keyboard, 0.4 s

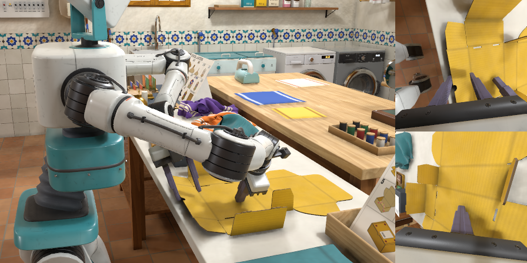R 130 562 1182, -16 82 55, 25 57 -78, 0. L -26 546 1190, 29 95 9, 91 -31 27, 55. Base. Camera 578, 0 29 96, 100 -1 0

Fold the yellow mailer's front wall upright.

L> d21 r33 w6 x1
